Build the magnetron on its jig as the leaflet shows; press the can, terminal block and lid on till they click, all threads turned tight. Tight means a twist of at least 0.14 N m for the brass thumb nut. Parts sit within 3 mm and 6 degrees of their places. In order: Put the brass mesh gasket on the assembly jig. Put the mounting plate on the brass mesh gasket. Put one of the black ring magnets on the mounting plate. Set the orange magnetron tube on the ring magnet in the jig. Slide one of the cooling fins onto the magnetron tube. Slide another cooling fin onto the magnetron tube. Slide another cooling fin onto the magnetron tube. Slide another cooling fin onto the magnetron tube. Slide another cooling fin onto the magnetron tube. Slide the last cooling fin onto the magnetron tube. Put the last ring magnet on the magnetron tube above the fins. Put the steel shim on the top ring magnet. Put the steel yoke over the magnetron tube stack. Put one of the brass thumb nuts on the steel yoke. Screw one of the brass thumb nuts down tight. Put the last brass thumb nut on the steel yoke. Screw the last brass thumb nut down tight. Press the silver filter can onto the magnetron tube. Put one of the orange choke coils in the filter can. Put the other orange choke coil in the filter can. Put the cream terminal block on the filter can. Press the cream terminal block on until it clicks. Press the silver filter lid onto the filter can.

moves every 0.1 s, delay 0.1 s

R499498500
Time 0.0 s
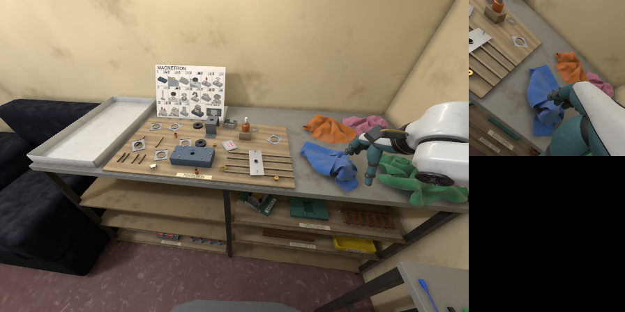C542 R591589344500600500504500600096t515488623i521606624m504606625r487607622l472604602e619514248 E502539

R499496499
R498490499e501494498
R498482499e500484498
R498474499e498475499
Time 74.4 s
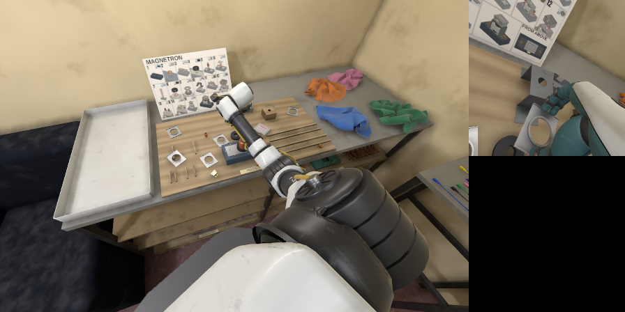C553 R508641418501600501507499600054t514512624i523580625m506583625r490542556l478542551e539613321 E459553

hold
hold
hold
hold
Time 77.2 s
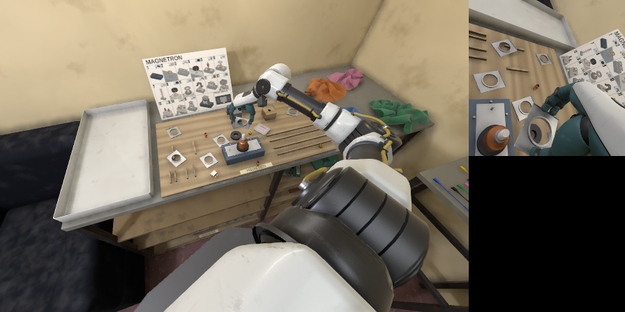C553 R511623393500600501404499527054t514512624i523580625m506583625r490542556l478542551e585581326 E459553

R501492486500480500500
R502493486500479500500
R502493486500479500500
R501493486499480500500
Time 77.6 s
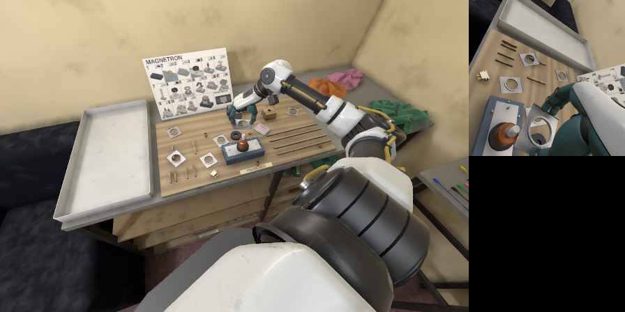C553 R512621388499600501400499499054t514512624i523580625m506583625r490542556l478542551e584579327 E459553

R501496487499480500500
R501508488500481500500
R501521489500484500500
R500531492500490499500
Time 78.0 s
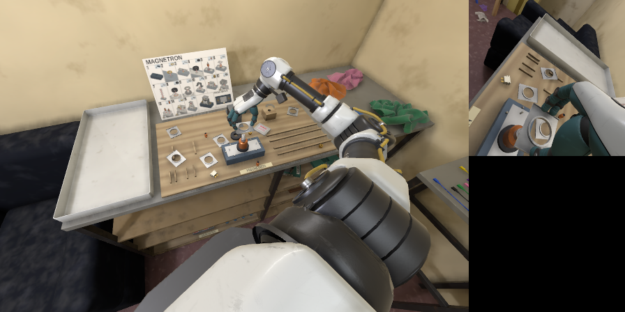C553 R513624383499600500404499473054t514512624i523580625m506583625r490542556l478542551e581583328 E459553

R500531496
R499526498500499500500
R499519499
R500509499500500500500
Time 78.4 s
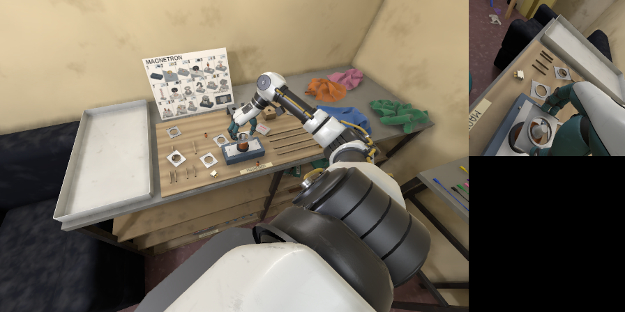C553 R513635382499600500405499469054t514512624i523580625m506583625r490542556l478542551e577591326 E459553

hold
hold
R499498499
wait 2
R499499499
R499499499499501499500
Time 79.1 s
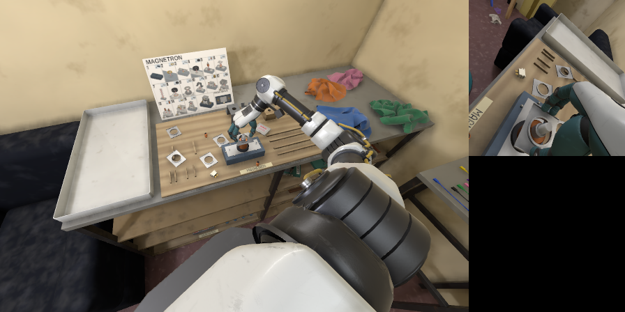C553 R513636382499600500405499470054t514512624i523580625m506583625r490542556l478542551e577592325 E459553

hold
R499500499
R499502499
R499504498
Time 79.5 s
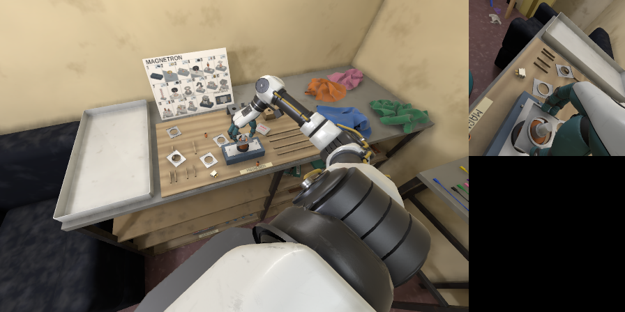C553 R513637382500600499404500470054t514512624i523580625m506583625r490542556l478542551e576593325 E459553

R499504499
R499506499
R499509499
R499512499
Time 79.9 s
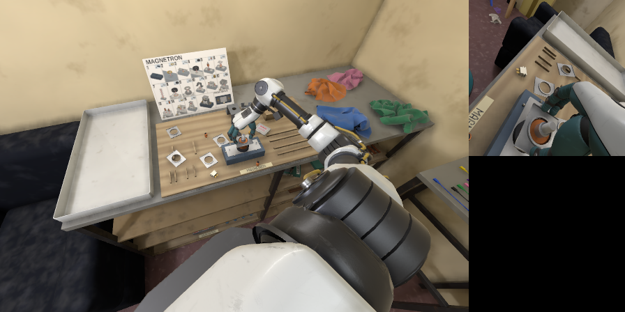C553 R513640382500600499404500470054t514512624i523580625m506583625r490542556l478542551e575595325 E459553

R499514499
R499513499
R500513499
R500509499
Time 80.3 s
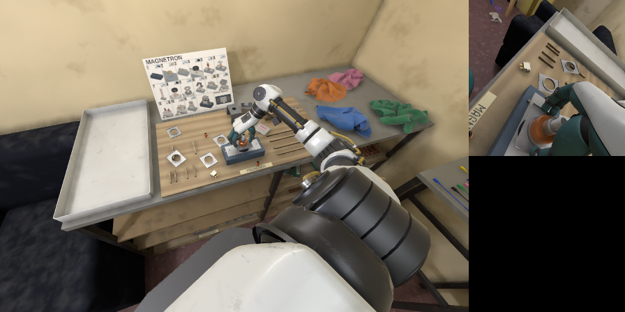C553 R513646382500600499404500470054t514512624i523580625m506583625r490542556l478542551e573598323 E459553

hold
R499500499
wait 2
Rt502514498i500495499m500494499
Rt501506500i500499500m500498500r500498502l500500502
R499498499t501498500i500505500m500502500r500498507l501498504
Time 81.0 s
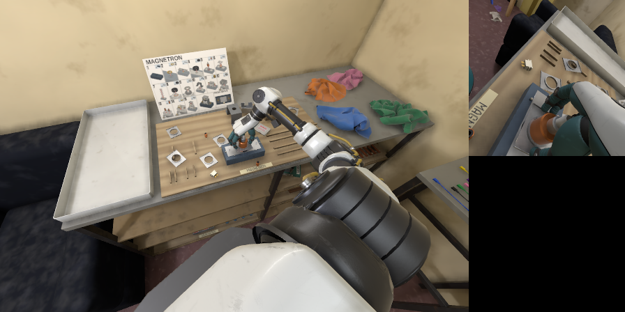C553 R513647382500600499404499470054t514512624i523580625m506582625r490542557l478542551e572599323 E459553

Rt501495500i500507500m500504500r500498509l501497507
Rt501494500m500504500l501498506
R500499499r500500504
Rl500500502
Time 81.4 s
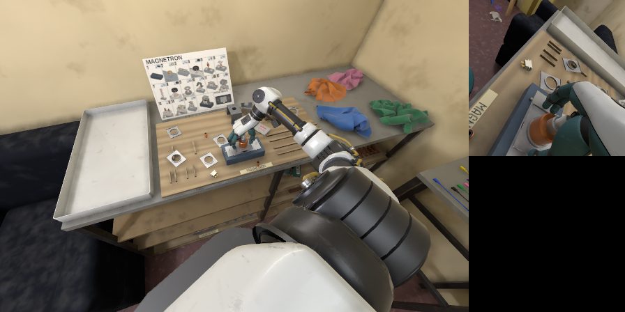C553 R512647382500600499404500470064t515507624i523586625m506586625r490540565l479539558e572599323 E459553

hold
hold
R499497499
R499496499
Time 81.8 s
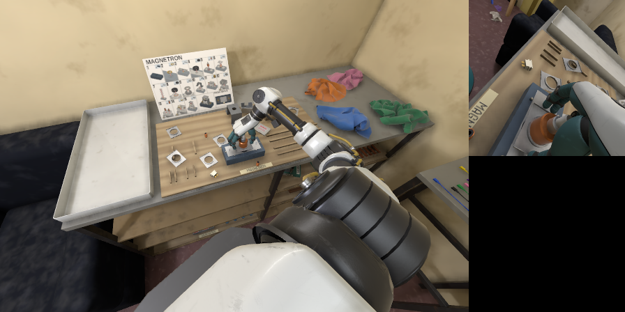C553 R513647382500600499404500470065t515506624i523586625m506586625r490540566l478539559e572599323 E459553

R499494499t500501500
R499489499
R499482500500501500500
R497476502500505500500
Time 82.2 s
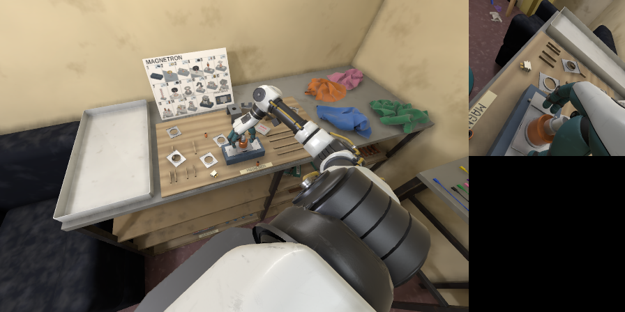C553 R512643382500600499404500471065t515507624i523586625m506587625r490540566l478539559e573597324 E459553

R493474507500510500500
R490477510500513500500
R490480511500513500500
R492485508500511500500
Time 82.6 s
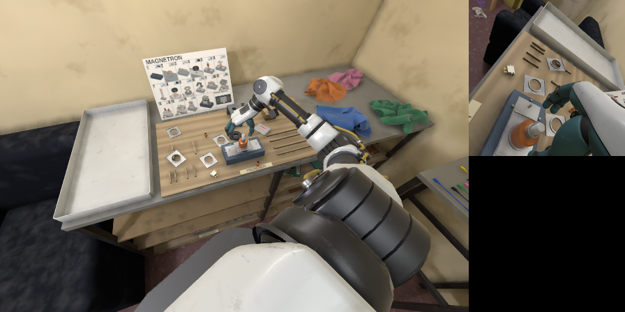C553 R509635386500600499401500486065t515507624i523586625m506587625r490540566l479539559e574594326 E459553

R494488506500508500500
R496492503500505500500
hold
R499498499
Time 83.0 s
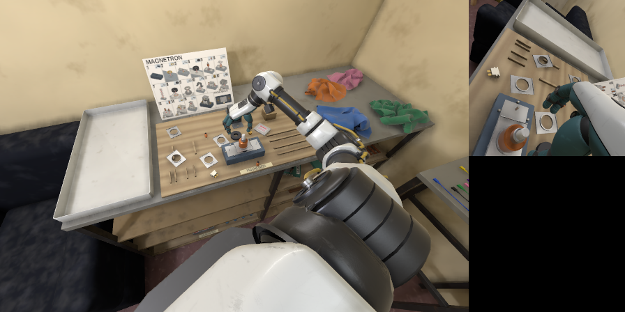C553 R508632388500600499400500494065t515507624i523586625m506587625r490540566l479539559e574593326 E459553

hold
hold
B501499504
B504498517
B507496535
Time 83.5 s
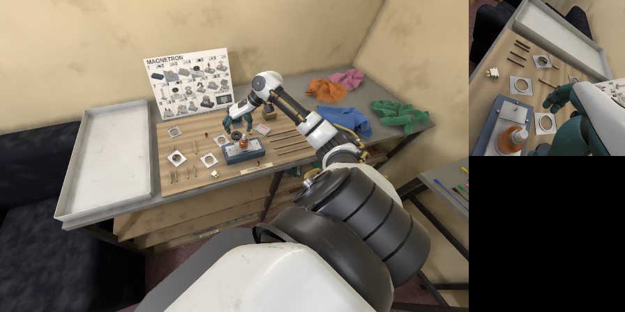C553 R508631388500600499400499494065t515507624i523586625m506587625r490540566l479539559e573593327 E459553

B510494551
B513493561
B514493563
B513493561
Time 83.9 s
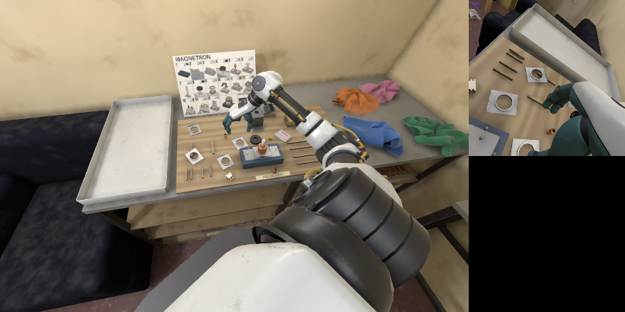C553 R508632388500600498400500494065t515507624i523586625m506587625r490540566l479539559e573593326 E459553

B511494552
B507496536
B503498517
hold
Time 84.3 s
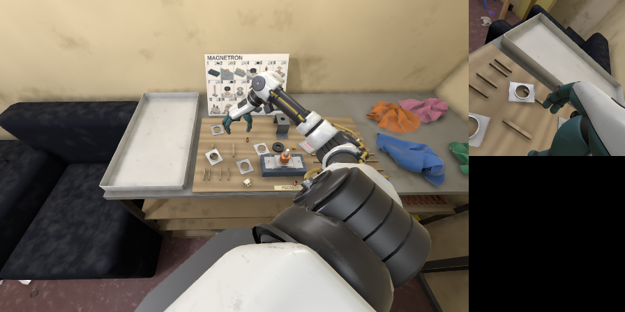C553 R508632387500600498400500494065t515507624i523586625m506587625r490540566l479539559e575593325 E459553

hold
hold
hold
hold
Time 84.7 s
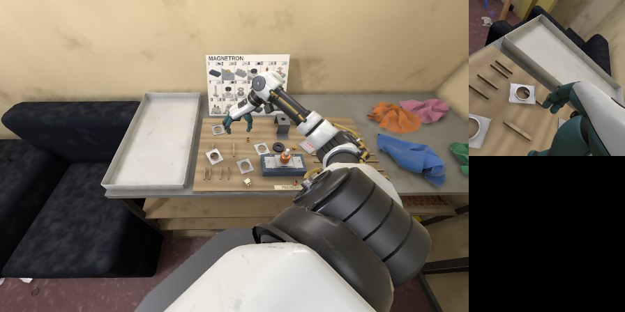C553 R508632388500600499400500494065t515507624i523586625m506587625r490540566l479539559e574593327 E459553

R496501504500504500500
R493504507500510500500
R489507511500515500500
R487508514501519500500
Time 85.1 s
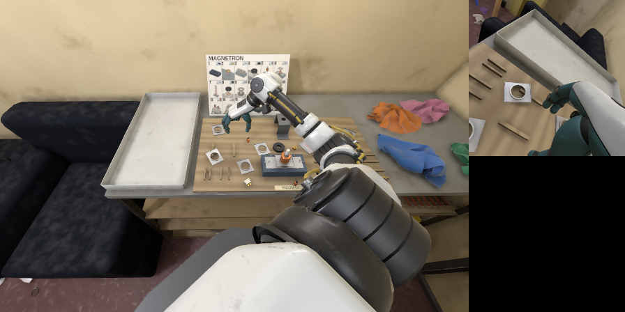C553 R506634391500600498400500505065t515507624i523586625m506587625r490540566l479539559e571596326 E459553

R485509517501520500500
R485510517501521500500
R485510517501521500500
R486510517501522500500
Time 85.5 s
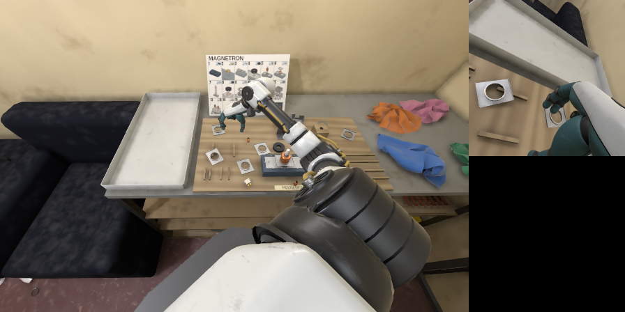C553 R500638398499600499406499533065t515507624i523586625m506587625r490540566l479539559e563604324 E459553

R486510517501521500500
R485511516500521500500
R485510517501521499500
R485510517501521499500
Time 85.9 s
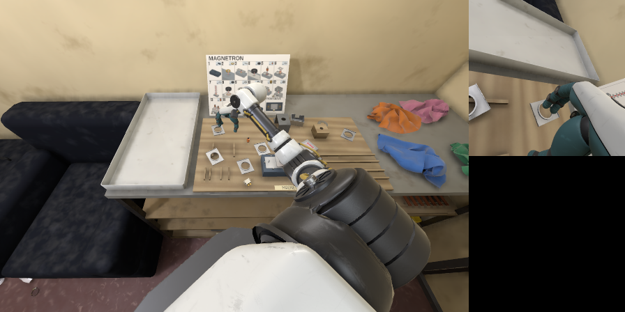C553 R495643405499600499419500559065t515507624i523586625m506587625r490540566l479539559e550610323 E459553

R485510517501521499500
R485510517501521500500
R486510516501521500500
R486510516501521500500
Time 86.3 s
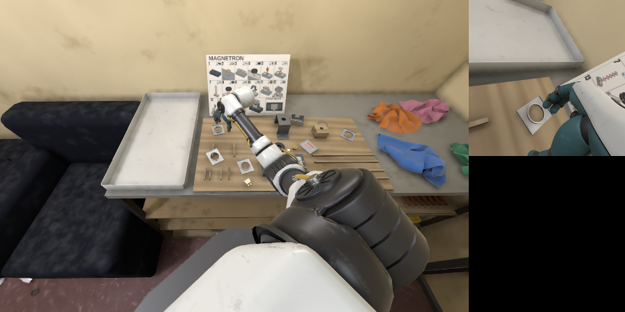C553 R489648413499600500440499580065t515507624i523586625m506587625r490540566l479539559e537613322 E459553

R487509516501521499500
R487509516501520499500
R488507513501517499500
R490507510501514500500
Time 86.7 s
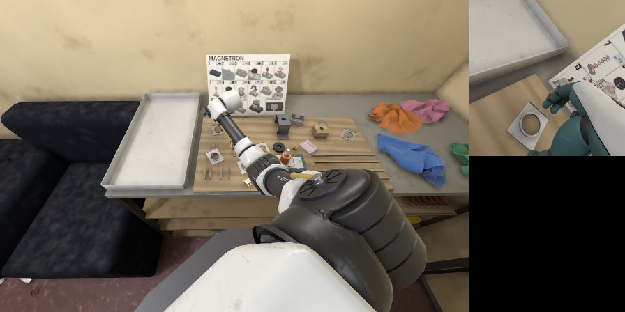C553 R484652419500600500463500593065t515507624i523586625m506587625r490540566l479539559e524611323 E459553

R494509506501510500500
R497511503
R499508501500502500500
R500502499
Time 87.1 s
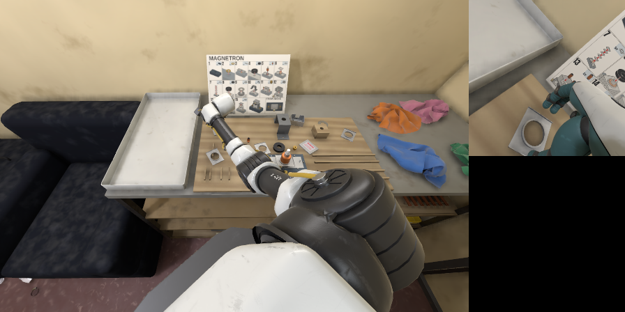C553 R482656421500600501472499596065t515507624i523586625m506587625r490540566l479539559e519610323 E459553

hold
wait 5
R501498499
hold
hold
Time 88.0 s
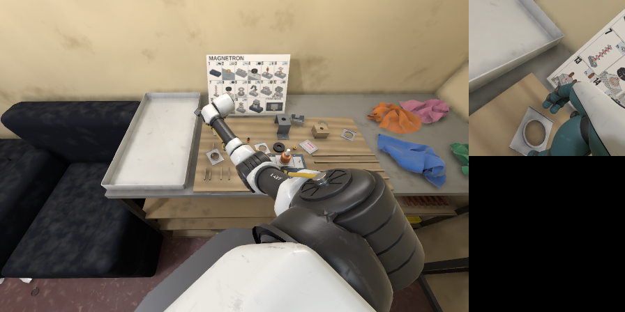C553 R483656421499600501472499596065t515507624i523586625m506587625r490540566l479539559e519610323 E459553

R500498498
hold
R500501498501500500500
R500507497
R500511497
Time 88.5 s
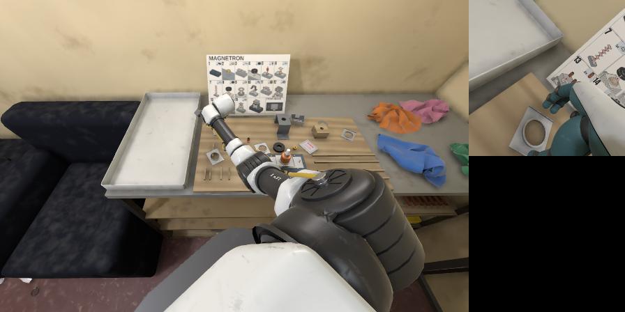C553 R483658421499600501472499596065t515507624i523586625m506587625r490540566l479539559e519611323 E459553

R500510498
R500505498
R500501498
hold
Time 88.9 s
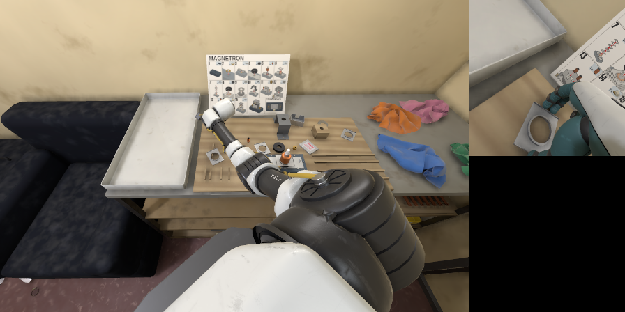C553 R483661421500600501472499596065t515507624i523587625m506587625r490540566l479539559e519611322 E459553

hold
Ri500494500
Rt500503500i500498500m500499500
Rt500508500i500496500m500496500r500500498l500500499
Rr500500497l501500498
R500498499t500508500i500497500m500496500l501500497
R500496499t500509499i500496500m500495499r500500497
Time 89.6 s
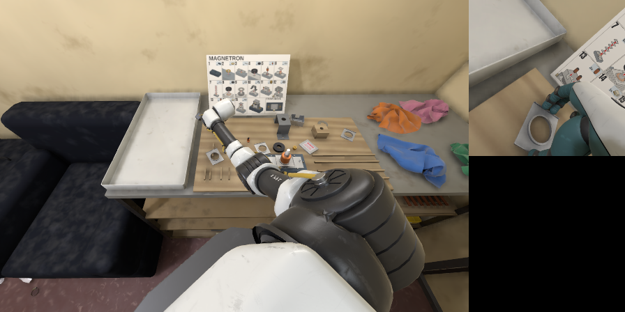C553 R483661421499600501472499596058t515511624i523583625m506584625r490540564l479539558e519611323 E459553

R500493499t501508499i500495500m500495499r500500497l500500498
R500487499t501508499m500494499l500501498
R502480496501498500500t501510499i500495500r500501497l500501498
R504473491501493500500t501511499m500493499l501501498
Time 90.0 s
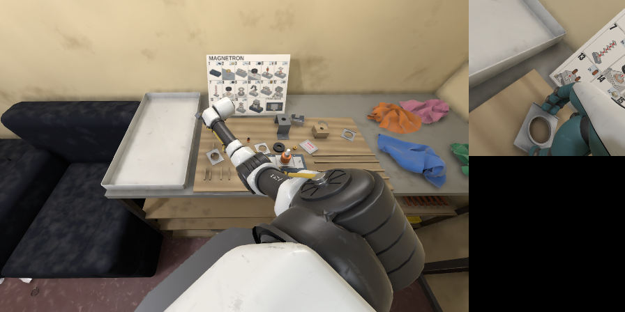C553 R483658421499600501472499596055t515513624i524581625m506584625r490540561l479540555e520611322 E459553

R506473487500490499500t501512499i499494500r500501498l500501498
R507475486500488500500t501514499m500492499r500501498l500501498
R506482488500490500500
R505486491500492500500
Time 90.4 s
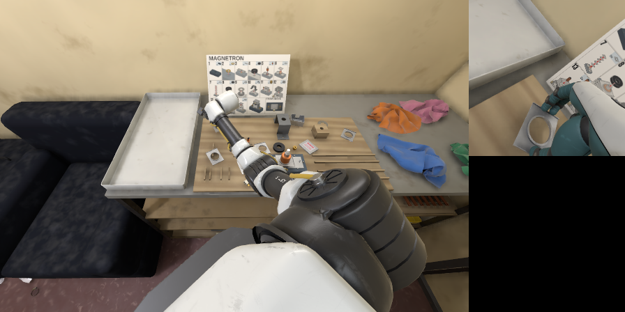C553 R485649417500600502459498591054t515513624i523580626m507583625r490541558l478541553e528613321 E459553

R502491494500495500500r500501498l500501498
hold
R500497498
hold
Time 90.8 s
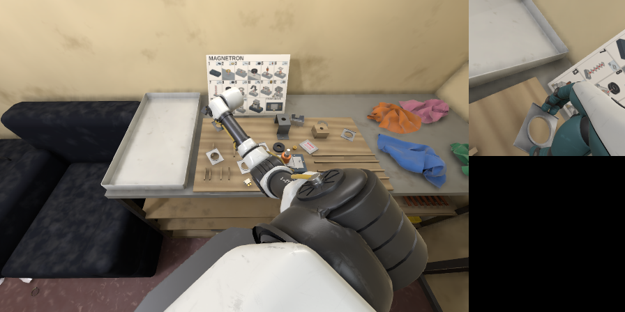C553 R486646415500600502454498589054t514513625i523581626m507583625r490542556l478542551e530613321 E459553

hold
hold
B496498500
B489494500
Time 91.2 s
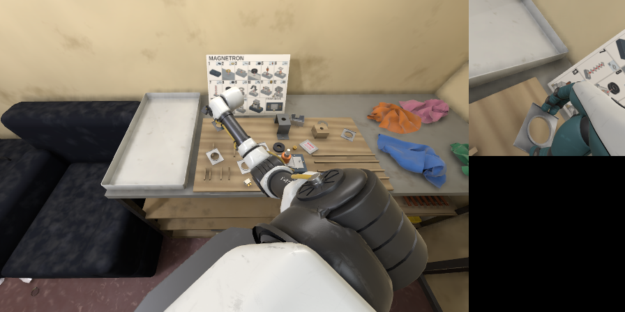C553 R486646415500600502454498589054t514513625i523581626m507583625r490542556l478542551e531613321 E459553

B480489500
B473485500
R504497497 B467482500
B462479500
